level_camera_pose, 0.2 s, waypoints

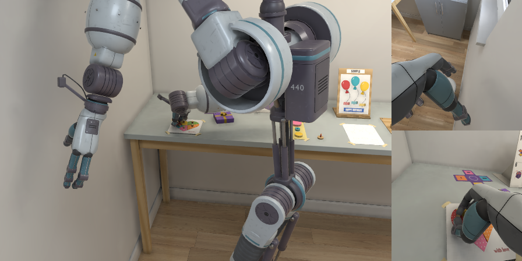R -111 781 1618, -29 92 25, 52 -6 85, 0, tips 25 46 133, 27 74 135, 9 55 83. L -368 516 832, -57 80 21, -27 -42 87, 119, tips 21 14 152, 30 -130 154, 6 -130 154. Base. Camera 788, -1 45 89, 100 2 0
R472695654471592525552494585000t500500500i500500500m500500500 L408629458443580521473458587119t500500500i500500500m500500500 B500500500

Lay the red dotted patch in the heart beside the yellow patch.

R472696654466592522553499585000t500501500i501497498
